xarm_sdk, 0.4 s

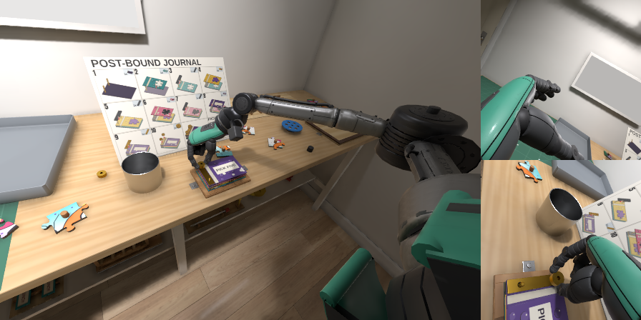R 553 -250 57, -2 0 -100, 61 79 -1, 0, tips 3 36 124, 27 57 125, 7 45 69, -10 42 62, -21 40 56. L 363 393 286, 69 -71 -14, -69 -60 -41, 96, tips 15 12 123, 21 -106 124, 4 -106 125, -13 -107 122, -28 -104 102. Base. Head -37 29. Camera 181 -54 439, 56 -52 -64, -58 -80 15
right.set_servo_cartesian([552.9, -250.0, 56.8, -179.4, -1.0, 142.1])
right.set_gripper_position(0)
right.move_thumb(2.6, 36.5, 123.9)
right.move_index(26.6, 57.4, 125.1)
right.move_middle(6.6, 44.6, 69.3)
right.move_ring(-9.8, 42.0, 61.9)
right.move_little(-21.1, 40.4, 55.6)
left.set_servo_cartesian([363.5, 393.0, 286.1, -109.0, -64.3, -118.2])
left.set_gripper_position(850)
left.move_thumb(15.0, 12.0, 123.1)
left.move_index(21.1, -105.7, 124.2)
left.move_middle(4.0, -106.2, 125.3)
left.move_ring(-12.6, -106.9, 121.5)
left.move_little(-28.1, -104.4, 102.2)
base.move(0.0, 0.0, 0.0)
head.move(-36.7, 29.1)

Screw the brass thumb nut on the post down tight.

right.set_servo_cartesian([553.0, -249.9, 56.8, -179.4, -1.0, 142.1])
right.move_thumb(16.4, 44.9, 120.6)
right.move_index(20.1, 48.3, 120.3)
right.move_middle(6.6, 44.5, 68.5)
right.move_ring(-9.8, 41.9, 61.6)
right.move_little(-21.1, 40.5, 55.1)
left.set_servo_cartesian([363.5, 393.1, 286.0, -109.0, -64.3, -118.2])
base.move(0.0, 0.1, 0.0)
